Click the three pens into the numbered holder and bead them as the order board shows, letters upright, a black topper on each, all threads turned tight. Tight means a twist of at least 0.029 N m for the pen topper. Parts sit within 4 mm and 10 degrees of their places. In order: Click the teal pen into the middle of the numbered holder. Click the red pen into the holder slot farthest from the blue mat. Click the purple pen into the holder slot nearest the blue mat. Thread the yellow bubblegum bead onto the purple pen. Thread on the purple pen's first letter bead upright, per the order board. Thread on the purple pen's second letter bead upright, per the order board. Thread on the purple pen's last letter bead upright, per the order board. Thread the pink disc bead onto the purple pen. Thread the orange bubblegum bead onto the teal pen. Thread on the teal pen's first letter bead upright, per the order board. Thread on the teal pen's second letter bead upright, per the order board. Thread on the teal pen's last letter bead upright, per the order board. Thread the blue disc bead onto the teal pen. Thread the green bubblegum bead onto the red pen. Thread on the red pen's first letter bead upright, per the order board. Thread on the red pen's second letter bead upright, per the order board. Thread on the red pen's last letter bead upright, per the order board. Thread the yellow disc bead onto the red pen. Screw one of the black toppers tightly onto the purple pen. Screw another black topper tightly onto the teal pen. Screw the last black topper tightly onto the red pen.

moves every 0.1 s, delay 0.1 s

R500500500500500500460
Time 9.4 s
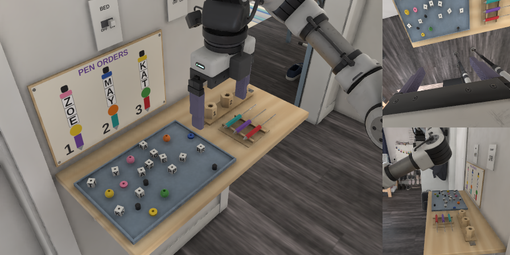C541 R516600381500600500567500574110e555576454

R501502504499502501460
R503506511498506502460
R506512521495512503500
R509518530493518505460
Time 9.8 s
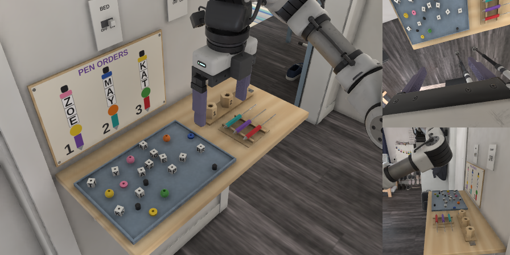C541 R516602384497600498572503569094e558577456

R512523539490523506460
R514527547487527506471
R515528551486529506500
R516529551485529505500
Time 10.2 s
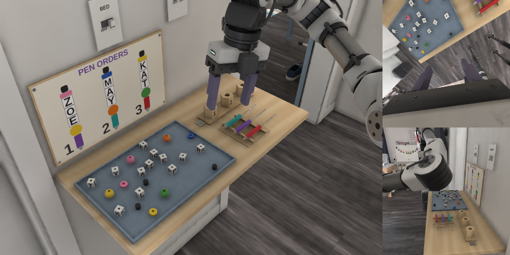C541 R522612402485598484591520537065e578591472

R516529551483528503500
R515529551482528502500
R515528551481527501500
R515527552480526500500
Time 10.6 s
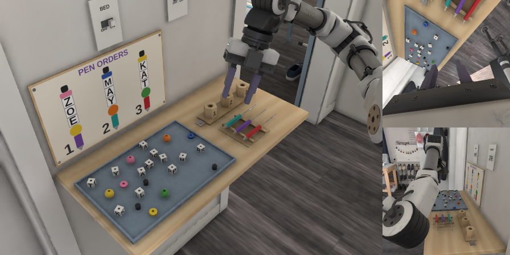C541 R528625425470590469595528489044e610616480

R515528552479526499500
R516528551479525497500
R514525547480522497500
R512521541482518497500
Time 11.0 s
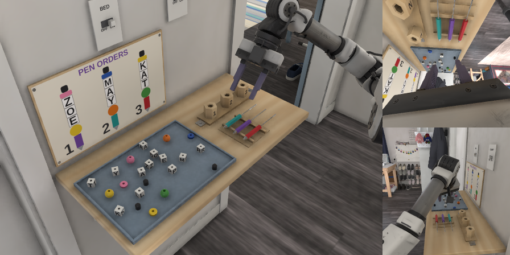C541 R535637448457578455583515447044e634639472

R509516531486513497500
R506511520491508498500
R503506510496504499500
R501502504499502499500
